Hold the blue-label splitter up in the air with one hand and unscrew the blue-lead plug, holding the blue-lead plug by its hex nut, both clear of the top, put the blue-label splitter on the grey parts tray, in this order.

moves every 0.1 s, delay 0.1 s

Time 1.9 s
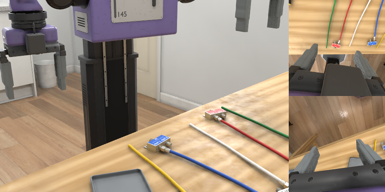C519 R443552417500600500585500552094e435442479 L564525446500600500415500448094e555456529

hold
R501500500500501500500
R503502499499503499500
R507504498498508498500e500501499
R513508497496514497500e500501498
R520511497494521495500e500502498
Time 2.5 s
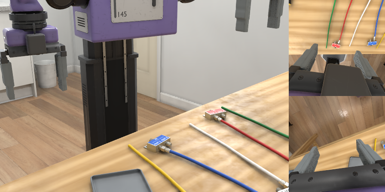C519 R444553416501600499587500549094e435442479 L564525446500600500415500448094e555456529

R526513496492527493500e501502497
R532515495491533490500e502502496
R537515495491539487500e502503495
R542516495491544483500e502504494
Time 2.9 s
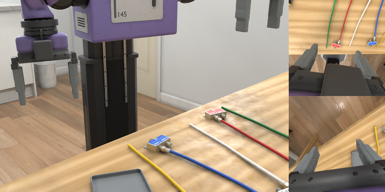C519 R451557415506599491597497525094e435442478 L563525446500600500415500448094e555456529

R546515497492549479500e501504494
R549513499493553475500e501505494
R552509501494555471500e501505494
R553505503497556466500
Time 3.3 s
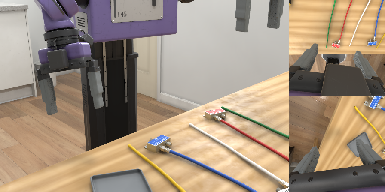C519 R465562414517596476594477476094e437444476 L564525446500600500415500448094e555456529

R552501506499556462500
R550497508502556458500e500505493
R546494511505554456500e501505493
R544490513507551454500e502505493
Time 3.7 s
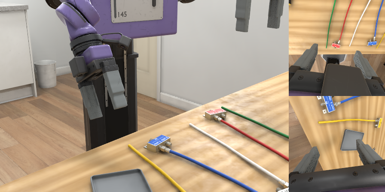C519 R481563415531585458549448430094e437445474 L564525446500600500415500448094e555456529

R540487515509548453500e501505493
R535485515511544453500e500505493
R529483515512539455500e500505494
R524484515512534457500e500505494
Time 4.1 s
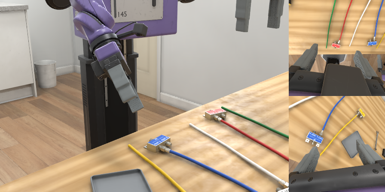C519 R495560419544570444478448418094e438447472 L564525446500600500415500448094e555456529

R520484515512529461500e500505495
R516486513511525465500e501504495
R512487511509520471500e501503496
R508490509507515477500e501503497
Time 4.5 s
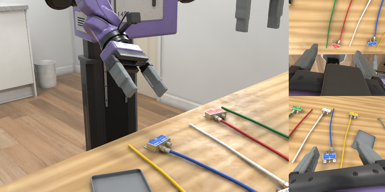C519 R502555423551557435433479429094e438448471 L564525446500600500415500448094e555456529

R505493506505510484500e500502498
hold
hold
hold
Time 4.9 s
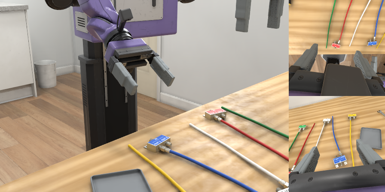C519 R504552426553550432421499438094e439449470 L564525446500600500415500448094e555456529

hold
R501510499500498500484
R503522498500496500472
R504536497500494500500
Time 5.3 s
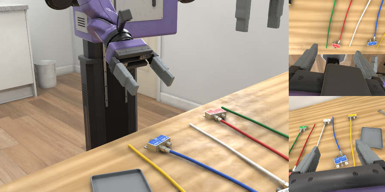C519 R504553426554550432421500438074e439449469 L564525446500600500415500448094e555456529

R505544495500493500500e512536469
R505546495500492500500e512538470
R505544496500492500500e511538474
R505540497500492500500e508535478
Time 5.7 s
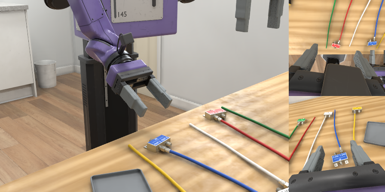C519 R506566424558550436426500432066e442459460 L564525446500600500415500448094e555456529

R505536497500492500500
R506532497500492500500
R505529497500493500500
R505524498500495500500
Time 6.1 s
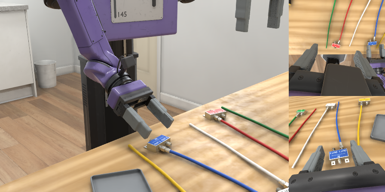C519 R507578423564550441432500426066e444470454 L564525446500600500415500448094e555456529

R504519498
R503512499
R501507499500500500460
R500502500500500500460
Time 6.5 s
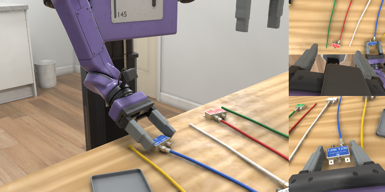C519 R509584422566550443435500424065e445477451 L564525446500600500415500448094e555456529

R500501500500500500460
R500501500500500500490
R500501500500500500490
R500501500501500500490
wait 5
R499493501 L500503500496500505491
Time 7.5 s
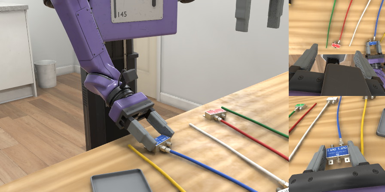C519 R509584422566550443435500424054e445477451 L563525446500600500415500448094e555456529

R499484503e497484506 L500507500492499510481
R500470505e493473511 L501512501485499518500
R503459508e492463517 L501515502480498524491
R508448512500499500500e488456523 L500519502473498533500
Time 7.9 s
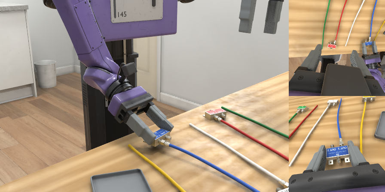C519 R508579423566550444435501424054e444474452 L563527446488599491416485448066e559455532

R514442515502498500500e486452529 L498520501469498539491
R522440518504496499500e486452532 L497521500465498544500
R530442521505494499500e488457534 L496519499464497546491
R539446523506493499500e490466529 L496516498464497547500
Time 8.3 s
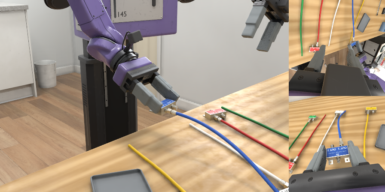C519 R513561428567551447437503423054e440459460 L562534446451578461433437460048e582458544

R547450525506493499500e495474525 L497513498464497547490
R555454527507493499500e504481521 L499511497464497547500
R561459528507493498500e513486517 L501510498465497547491
R562466528507493498500e521491515 L503509498468497543500
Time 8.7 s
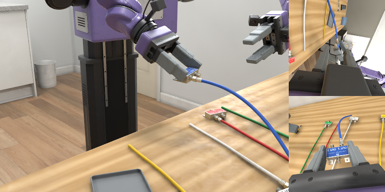C519 R528545435571554455442509419054e438449469 L560538445424525440476404490029e605488555

R559473526507493498500 L504508499471498538491
R549480522506494499500 L502506499477498530500
R538486517505495499500 L500504499482498523500
R523492511 L500502500489499515500
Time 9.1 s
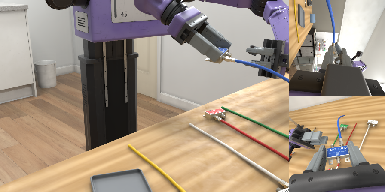C519 R546537443575556464448515416054e446447474 L561541445425477438515403518020e605516555

R512496506
R504498502
hold
hold
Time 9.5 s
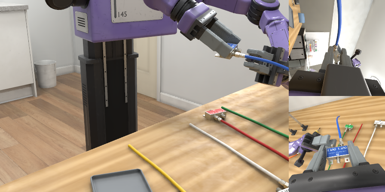C519 R550536445576557467450517415054e449447475 L561541445428465440524406525020e603523553

hold
hold
hold
hold
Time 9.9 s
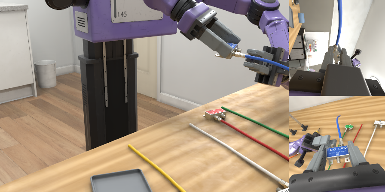C519 R550536445576557467450517415054e449447475 L561541445428465440524406525020e602523553

hold
hold
L500500500
hold
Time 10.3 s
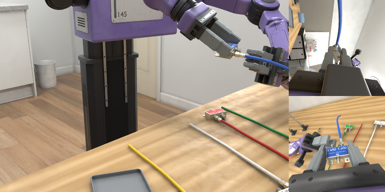C519 R550536445576557467450517415054e449447475 L561541445428465440524406525020e602523553

L498499498
R499499500 L491496493
L485493488
R499498499 L480491484
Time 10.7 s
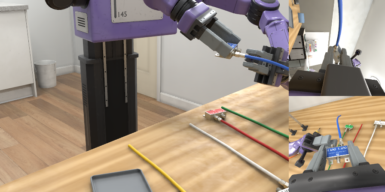C519 R550536445576557467450517415054e449447475 L560541444428465440524406525020e602523553

L480491484
L484492487
L488494490
hold
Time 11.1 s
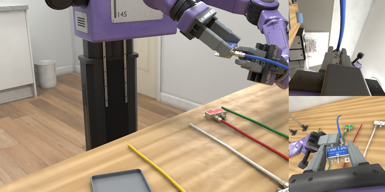C519 R550535445576557467450517415054e449446475 L554538439428465440524406525020e600523549

L496498497500500500480
hold
hold
R500500501
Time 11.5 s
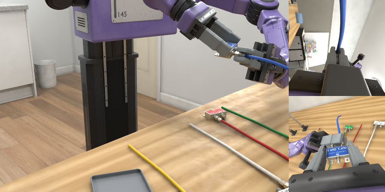C519 R550535445576557467450517415054e449447475 L552537438428465440524406525011e600523547

Re497503495
Re492507488
Re486512480
Re482517475
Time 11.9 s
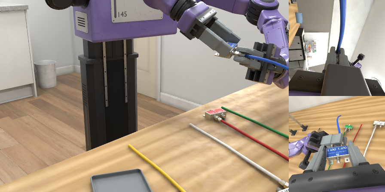C519 R550535445575557467450517415054e448447474 L552537438428465440525406525011e600523547

Re480522471
Re479526470
Re478530469
Re477534469
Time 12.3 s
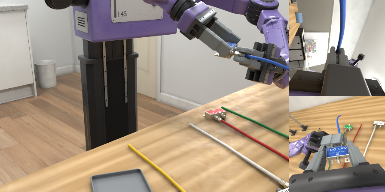C519 R550535445575557466450517415054e442453466 L552537438428465440525406525011e600523547

Re478539469
Re478543470
Re479546472
Re481549475
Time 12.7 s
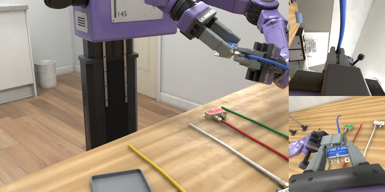C519 R550535445575557466450517415054e436464457 L552537438428465440525406525011e600523547

Re483551478
Re486553481
Re488554484
Re490554487
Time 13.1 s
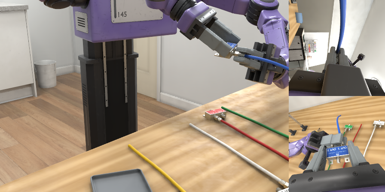C519 R550535445575557467450517415054e430479449 L552537438428465440525406525011e600523547

Re492555490
R501500501e494554493
Re497554496 Le500500501
Re498553499
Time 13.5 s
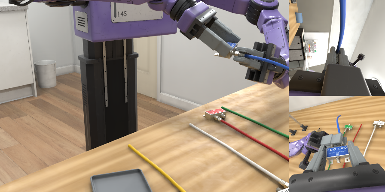C519 R550535445575557467450517415054e427496445 L552537438428465440525406525011e600523547

R501500501500500500500e502551502
R501501501492499504500e509533502 L499500499503500498500
R501502502482498510500 L499500499506500496500
R501504503466496519500 L499500499512501492500
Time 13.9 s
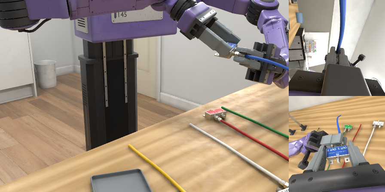C519 R550535445574557465449513415054e427511445 L552537438428466440524406524011e600523547

R502506504454495527500 L500501500517501490500
R502507503445494532500 L500501500520502488500
R501508502441493534500 L500502500521502488500
R500508500440493535500 L500502500522502488500
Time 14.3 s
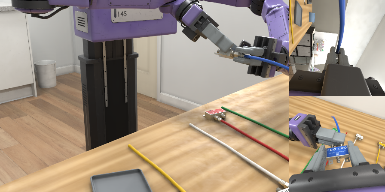C519 R550537446561552440457458420054e438503445 L552538438424485437514401507011e603515549

R498507498440493535500e562450524 L500502500522501488500
R498506496440493535500e562454531 L500501499522501488500
R497505495440494535500e563459539 L500501500521501488500
R497503494440494535500 L500501500521502488500
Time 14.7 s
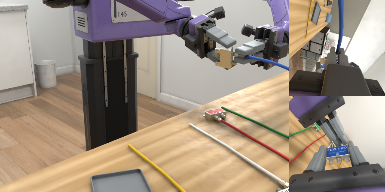C519 R550540445550525417488407465054e457487451 L552539438422511438500402483011e604501549

R496502493439494535500 L500502500522502488500
R496500492439494536500e557483552 L500501500522502489500
R496498491439494535500e544498540 L500502500522501488500
R496495491439494535500e528509523 L500501500522501488500
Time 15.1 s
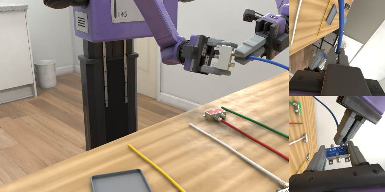C519 R548541443553488416526408530054e478477466 L552539438424535446486409460011e599487545

R497495492439494535500e514514508 L500502501522501488500
R497493493439494535500e501513495 L501502501522502488500
R498493494439494534500e489510484 L501503501522502488500
R499491495439494534500e475500475 L501502502521502487500
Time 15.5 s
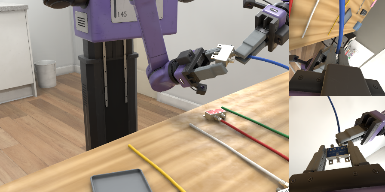C519 R547540441569462438549461578054e485481471 L552540438429557458474424441011e591476539

R499491497438494534500e478491483 L500502502521502487500
R499491498438494534500e486480496 L499502502522502487500
R500491500438494534500e489471505 L500502502522503487500
R501491501439494533500e492465513 L500502502522502487500
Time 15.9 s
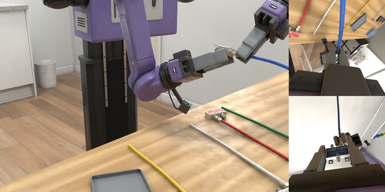C519 R547538440588462471543537582054e479479466 L553540439437573475464444426011e582471532

R501491502440494532500e488461515 L500502502522502487500
R501493502448494528500e490464517 L499502501519502488500
R501494501458495522500e487469512 L499501500515501491500
R500496501473497514500e489480506 L500501500510501494500
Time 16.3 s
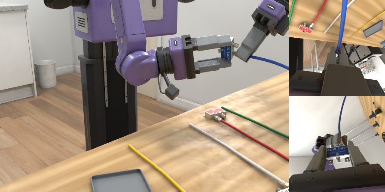C519 R547536440599486495515589543054e476468471 L553540439447585495456467417011e572474524

Re491489501
hold
hold
hold
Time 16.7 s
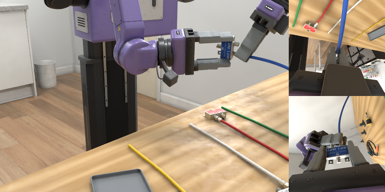C519 R548535440600495499505596527054e473462472 L553541439450587501454474415011e568477520

hold
L500500500500500500510
hold
hold
hold
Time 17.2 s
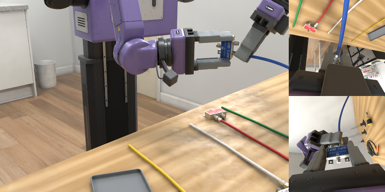C519 R547535440600495499506596527054e473462472 L553541439450587501454475415021e568477520

R500500500504500498500 L500500500498500501500
R500501500513500493500 L500500500495500503500
R499503499526501486500 L501500499490499505500
R498505499540503477500 L502499497485498508500
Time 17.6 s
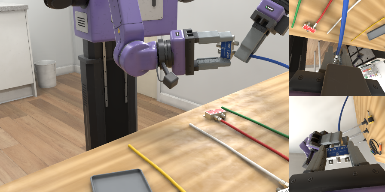C519 R548535441600491498509594533054e473463471 L553541439449586499455472416021e569476521

R498506498551505471500 L503499497482498510500
R498507498558506467500 L502498497479498512500
R498508499560506466500 L501499498479498512500
R499508501560506466500 L500498498478498512500
